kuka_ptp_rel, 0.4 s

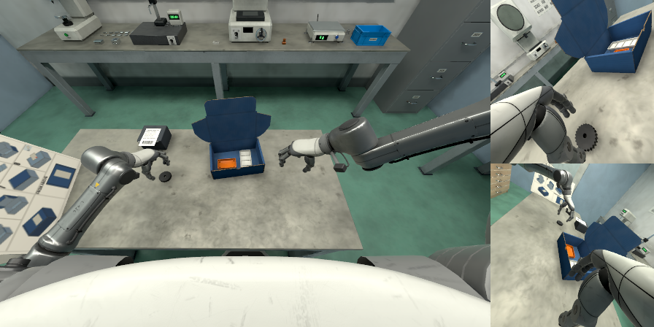R joints 93 73 -135 130 -1 -11 77, 461 -184 156, 1 0 -100, 43 90 0, 69, tips 12 8 134, 26 94 136, 7 93 135, -11 44 71. L joints -4 47 -10 124 41 -67 10, 498 373 68, 0 0 -100, -93 36 0, 68, tips 12 -9 134, 26 -92 135, 7 -93 136, -11 -43 71. Torso joints 790. Base. Head 0 56. Camera 125 0 677, 56 0 -83, 0 -100 0

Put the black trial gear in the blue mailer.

R: GRIP(69.3)
L: PTP_REL {A1 -0.72, A2 -2.74, A3 -2.90, A4 -5.33, A5 -3.14, A6 4.60, A7 -2.75}
